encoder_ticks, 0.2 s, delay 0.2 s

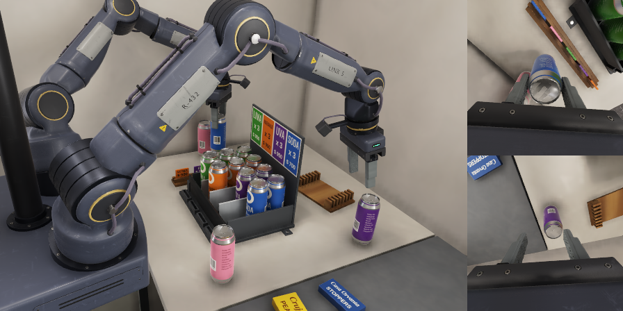R joints -7 45 -22 66 -8 56 -166, 634 -305 1039, 20 -6 -98, 33 94 1, 60. L joints 12 49 18 71 -37 67 -38, 589 245 988, 0 0 -100, -82 -57 0, 52. Torso joints 590. Base. Camera -62 -770 1467, 52 73 -45, 83 -56 4
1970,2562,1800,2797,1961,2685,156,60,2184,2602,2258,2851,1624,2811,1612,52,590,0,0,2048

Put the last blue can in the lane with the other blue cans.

1970,2562,1800,2796,1961,2685,156,60,2093,2502,2240,2866,1686,2904,1833,47,590,0,0,2048
